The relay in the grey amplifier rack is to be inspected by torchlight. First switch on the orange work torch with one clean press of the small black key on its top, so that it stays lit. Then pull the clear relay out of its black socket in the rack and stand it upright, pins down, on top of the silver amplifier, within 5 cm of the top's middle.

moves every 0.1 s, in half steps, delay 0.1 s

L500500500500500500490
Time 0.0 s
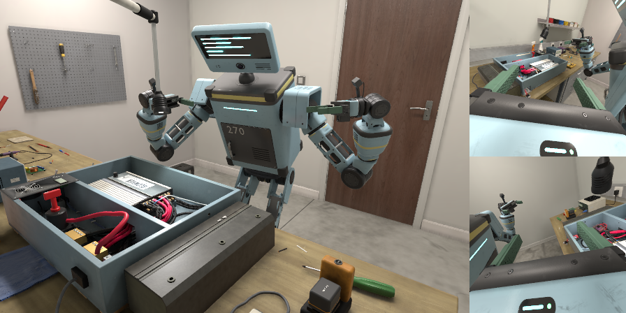C518 R449537526572507431431511429110e410602600 L566535492400507494495512599110e625603521

R494500502 L500502494
R488500507 L498508484501498497479
R476500514 L495516467503494492500
R461502525 L494524448506490489469
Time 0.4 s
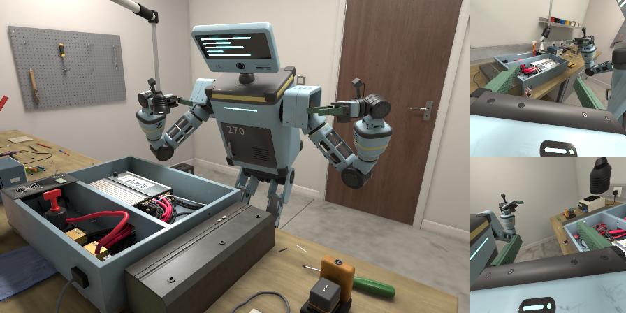C518 R447537527572507431431511429110e410602601 L565536490401509493494511599110e625603521

R452502531 L491534428508486484500
R450500532 L489542411509482481473
R459500526 L489544401509480481500
R473500518 L490546398509480481490
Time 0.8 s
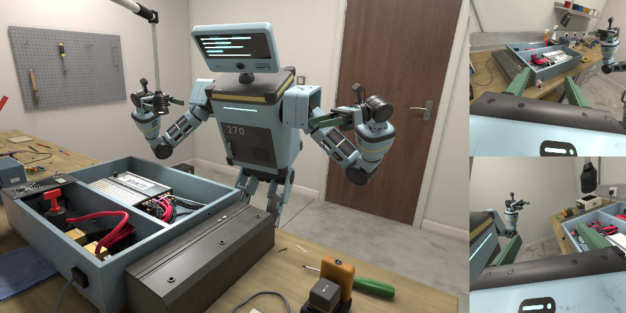C518 R436537534572507431431511429110e407601609 L563545470404523482483505598068e630597519

R486500508 L489544396511480480500
L489544396511480480489
L490544398510478483500
L492542397510478483490
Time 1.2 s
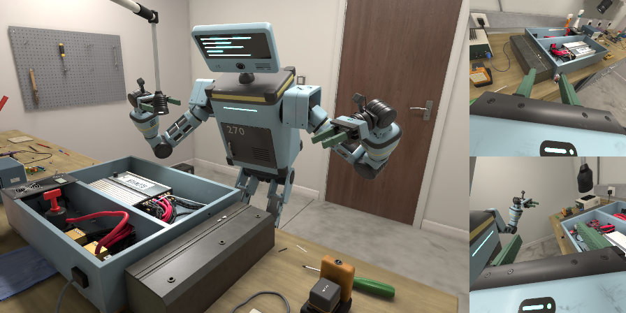C518 R434537535572507431431511429110e407601610 L561554450411537473471501596047e633590514

L494540396510478483500
L492540397511476485490
L492536404510476487500
L495530415508480488500
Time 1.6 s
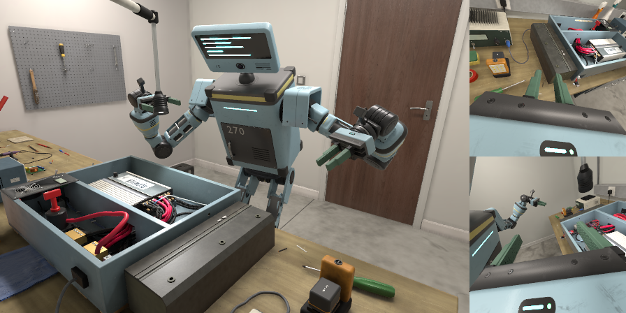C518 R434537535572507431431511429110e407601610 L558564425423551462454497589027e636573504

L495528426506482489500e504424468
L497528432505482491500e493442468
L500526437505482491500e477478466
R500500500 L500524437505482491500e460514460
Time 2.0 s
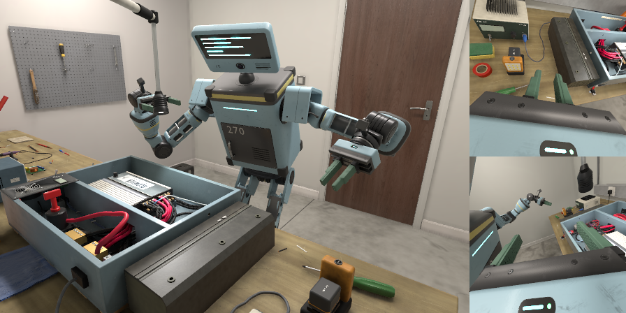C518 R434537535572507431431511429110e407601610 L558570410433559455443497582027e634562496

L497532432507482491500e441536453
L494540418511478489500e424538447
L493548410512474486500
L492552408511472485500
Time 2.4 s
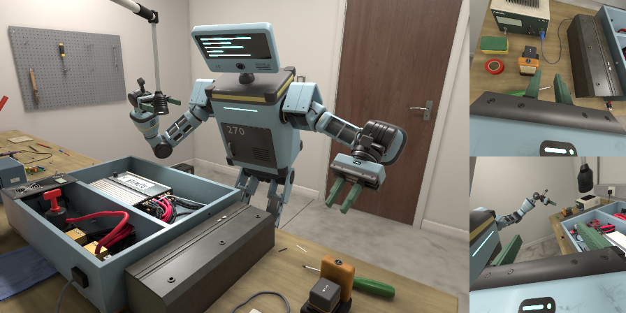C518 R434537535572507431431511429110e407601610 L557579393446568450430497572027e619569485

L493552416509474485500
L495546431508478488500
L497536447507484491500
L499524466504488494500
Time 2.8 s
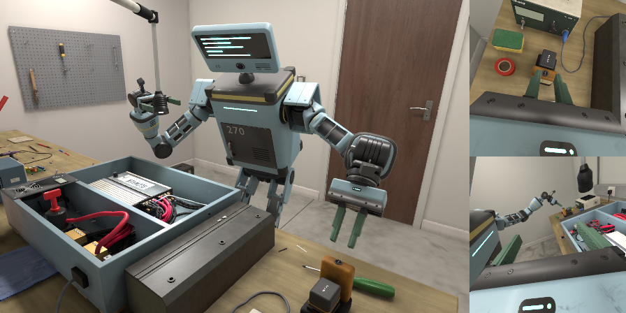C518 R434537535572507431431511429110e407601610 L556589377460576448420499560027e602568476

L499514481501492497500
hold
hold
hold
L496506500500500500474
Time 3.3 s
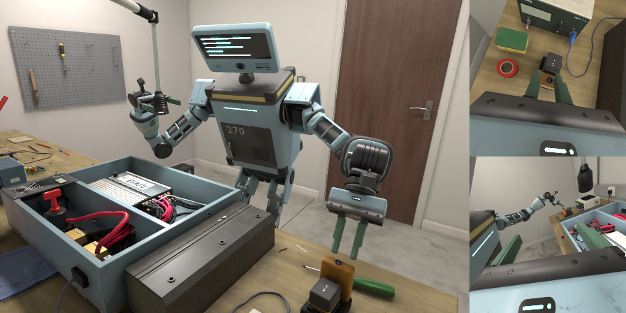C518 R434537535572507431431511429110e407601610 L555591375463577447418500557027e599568475

L491510499
L489512500
L492512501
L494514502
